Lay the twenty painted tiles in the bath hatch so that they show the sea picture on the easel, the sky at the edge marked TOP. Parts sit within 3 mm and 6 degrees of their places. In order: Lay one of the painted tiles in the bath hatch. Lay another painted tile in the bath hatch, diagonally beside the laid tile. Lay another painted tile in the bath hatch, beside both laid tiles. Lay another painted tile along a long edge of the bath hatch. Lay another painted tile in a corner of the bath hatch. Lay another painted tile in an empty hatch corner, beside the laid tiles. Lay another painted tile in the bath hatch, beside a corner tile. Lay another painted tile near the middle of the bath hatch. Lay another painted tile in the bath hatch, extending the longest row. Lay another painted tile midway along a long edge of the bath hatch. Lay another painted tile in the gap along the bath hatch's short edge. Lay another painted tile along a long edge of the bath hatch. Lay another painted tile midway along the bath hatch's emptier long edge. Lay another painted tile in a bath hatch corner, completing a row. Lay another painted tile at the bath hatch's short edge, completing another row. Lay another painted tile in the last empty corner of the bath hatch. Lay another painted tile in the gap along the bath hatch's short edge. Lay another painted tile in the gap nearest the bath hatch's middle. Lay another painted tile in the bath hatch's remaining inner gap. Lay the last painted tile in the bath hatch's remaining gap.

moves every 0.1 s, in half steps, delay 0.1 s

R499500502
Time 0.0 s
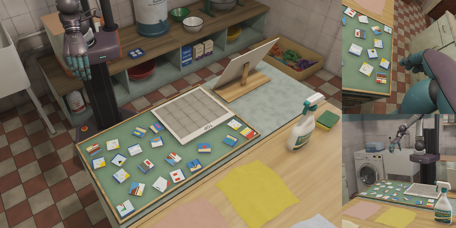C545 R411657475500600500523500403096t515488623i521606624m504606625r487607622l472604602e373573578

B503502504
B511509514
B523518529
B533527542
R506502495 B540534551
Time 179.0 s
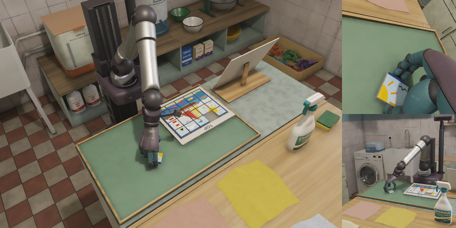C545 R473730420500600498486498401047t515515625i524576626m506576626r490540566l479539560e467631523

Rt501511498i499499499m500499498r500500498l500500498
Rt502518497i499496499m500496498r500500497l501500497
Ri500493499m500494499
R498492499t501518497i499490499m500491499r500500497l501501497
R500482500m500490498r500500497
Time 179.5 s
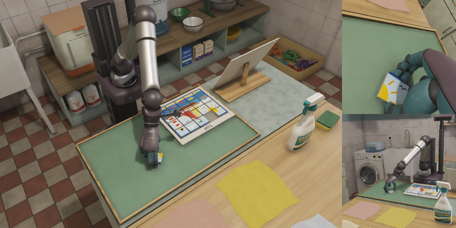C545 R473731420500600499486499401045t515517624i524577625m506578625r490540563l479539557e467631523

R505468506497496500500l500500498
R515458517500494500500r500500497l500500498
R537456534500486500500
R562458554501480498500m499491498r500501497l500501498
R591462579503470500500
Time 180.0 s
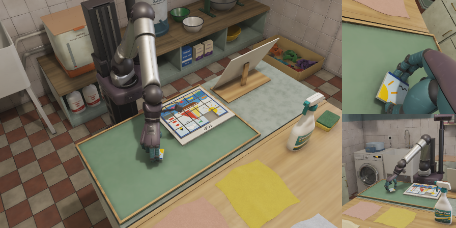C545 R477724423500600498491498400045t515517624i523577626m507577625r490540559l479540554e464628529

R612466598503462500500
R625476610503458500500r500501498l500501498
R629484614503456500500
R628494615504456501500
R629498614504456501500r499501499
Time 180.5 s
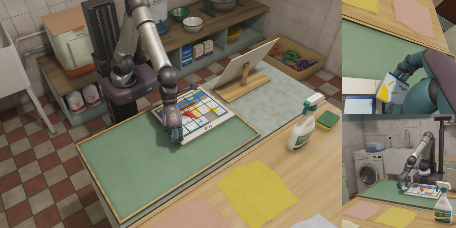C545 R499719442500600500515500401045t515517624i523577626m506577625r490542557l478541551e459624539

R629502614504456501500
R628506613503456500500
R615514603503462500500
R596524588503468500500
R568530562503476500500
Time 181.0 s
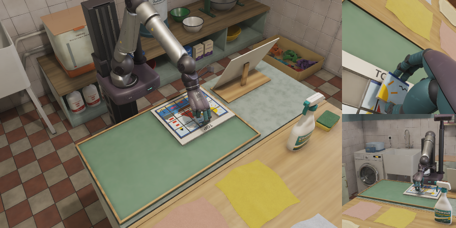C545 R528720467499600502547502412045t515517624i523577626m506577625r490542556l478541551e461624545

R544528541503484500500
R521518521
R507508510500496500500
hold
hold
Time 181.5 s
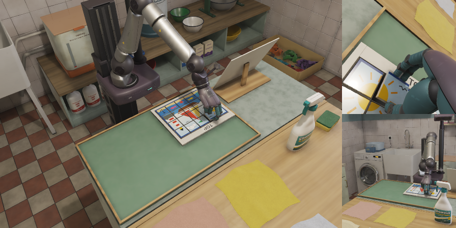C545 R536725474498600503555503417045t515517624i523577626m506577625r490542556l478541551e464625545

Rt500518497i500491499r500501500
hold
hold
hold
hold
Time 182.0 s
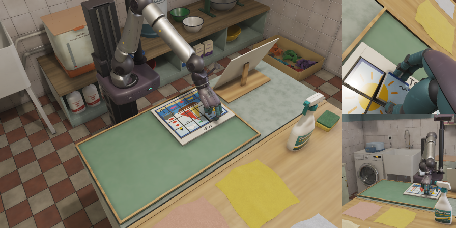C545 R536725474498600503555503417045t514517624i524577626m506577625r490543556l478541551e464625545

hold
R497502500500502500500
R497506500
R497508500
R497508500500502500500t501514498i500493499m500493499
Rt500505500i500498500m500498500
Rt500499500i500501500m500501500
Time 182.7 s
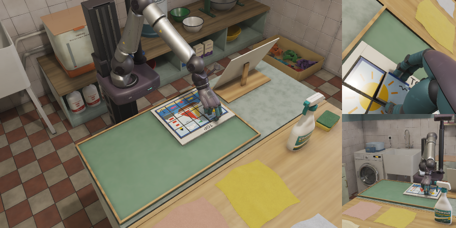C545 R536726474498600503554503416045t514517624i524577626m506577626r490543556l478541551e465626545

Rt500497500i500503500m500503500
Rt500495500i500505500m500505500
Rt501494500i500506500m500506500r500498503l500500503
Rt501496500i500504500m500503500r500497504l500499503
Rt501499500r500499505l501498506
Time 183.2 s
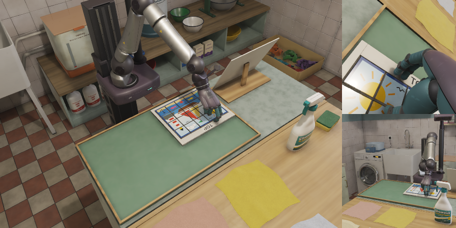C545 R536727474498600503554503416057t514511625i524583626m506583626r490542558l478541552e465626545

R497496500r500499503l500499503
R497488500i500499500
R497478500r500500502l500500502
R492462497r500500502
R482450491
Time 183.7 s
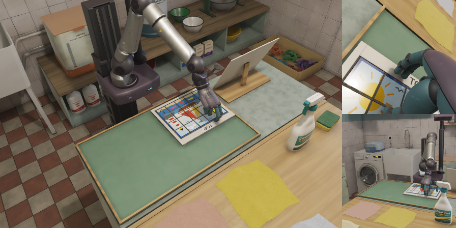C545 R536725474498600503554503416058t515510625i524583626m506583626r490541562l478540557e463625545

R460442477498504499500r500500502l501500502
R435442463498506499500r500500502
R408450445497508498500r500500502
R388458432497510498500
R376466425498510499500
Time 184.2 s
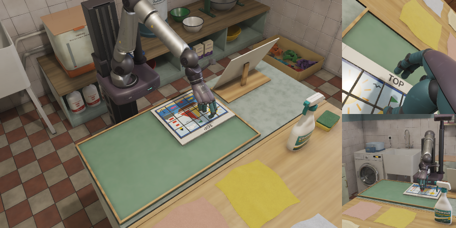C545 R527715469499600502552502414057t515510625i524583626m506583626r490541565l479540559e454622545

R373468423498510499500
R370470423498510499500
R370468423497510498500
R370470423497512498500
R373470426496512499500
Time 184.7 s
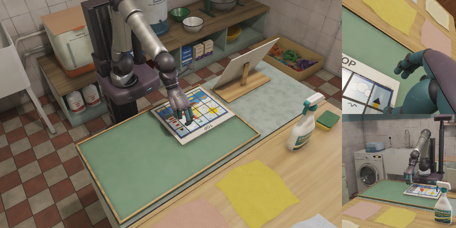C545 R501708452500600500545500411057t515510625i524583626m506583626r490540566l479540559e443619543

R385470433497510500500
R402470443497508500500
R429478458
R453488472498504499500
R474496485
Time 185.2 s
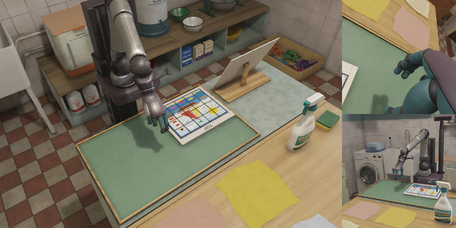C545 R479702439501600498539498408057t515510625i524583626m506583626r490540566l479540559e439619542

hold
hold
hold
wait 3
R500500503
hold
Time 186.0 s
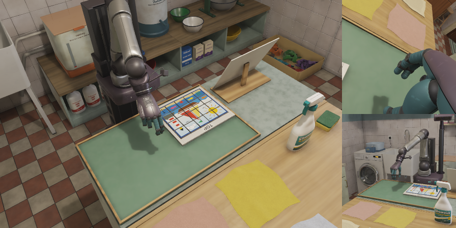C545 R476702437501600498538498408057t515510625i524583626m506583626r490540566l479540559e439619541

hold
hold
hold
hold
hold
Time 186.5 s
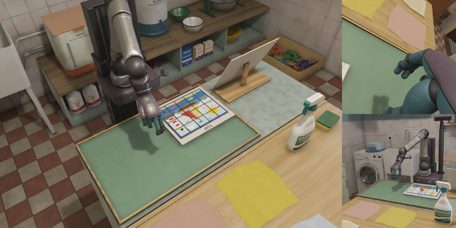C545 R476702437501600498538498408057t515510625i524583626m506583626r490540566l479540559e439619541

hold
hold
hold
hold
hold
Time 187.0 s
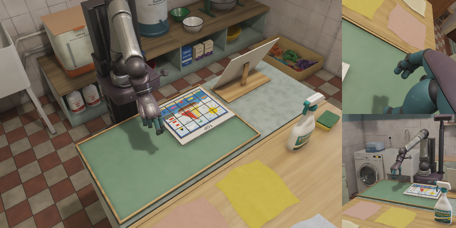C545 R476702437501600498538498408057t515510625i524583626m506583626r490540566l479540559e439619541

done
